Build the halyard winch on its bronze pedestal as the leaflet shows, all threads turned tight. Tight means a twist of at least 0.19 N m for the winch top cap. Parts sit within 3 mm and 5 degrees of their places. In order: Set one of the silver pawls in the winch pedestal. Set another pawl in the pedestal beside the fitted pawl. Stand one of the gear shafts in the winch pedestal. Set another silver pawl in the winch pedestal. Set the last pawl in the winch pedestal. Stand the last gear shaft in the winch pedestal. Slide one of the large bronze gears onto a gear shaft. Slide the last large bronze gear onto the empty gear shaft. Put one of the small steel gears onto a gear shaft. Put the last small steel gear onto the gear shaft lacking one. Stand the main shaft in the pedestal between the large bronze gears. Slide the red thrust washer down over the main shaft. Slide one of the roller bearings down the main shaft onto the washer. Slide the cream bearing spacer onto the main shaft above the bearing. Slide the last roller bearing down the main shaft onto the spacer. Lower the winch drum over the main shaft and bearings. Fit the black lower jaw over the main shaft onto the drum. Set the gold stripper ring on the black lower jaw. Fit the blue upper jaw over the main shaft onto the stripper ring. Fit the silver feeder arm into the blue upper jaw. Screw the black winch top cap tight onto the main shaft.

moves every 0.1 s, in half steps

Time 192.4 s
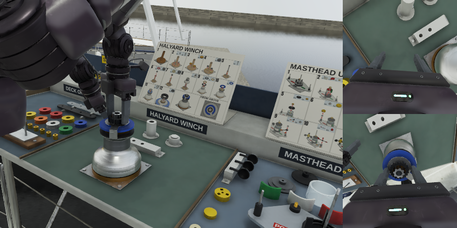C521 R467581438500600500579500438063e501471383 L449607489539591517540501408080e358505470

R499500497500400500500
R499500497502400501500e503506502
R499498497502400501500
R499498497500400500500e501506503
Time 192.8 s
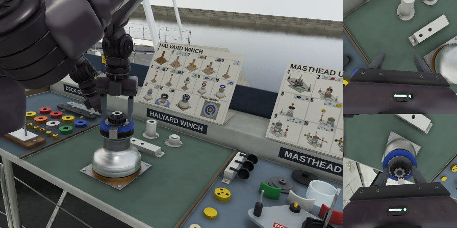C521 R467581438500600500600500510063e501471383 L449607489539591517540501408080e358505470

R499498497500398500500
R499500497500398500500e501506505
R499498497500400500500
R501498498500408500500e502508504
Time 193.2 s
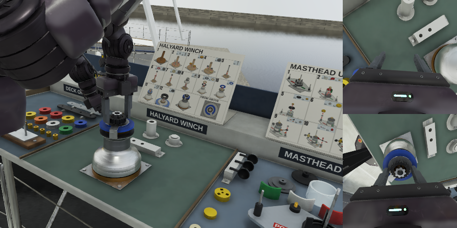C521 R467581438500600500565500576063e501471383 L449607489539591517540501408080e358505470

R501498498500442500500
R499500497
hold
R499498497500500500478
R499498497
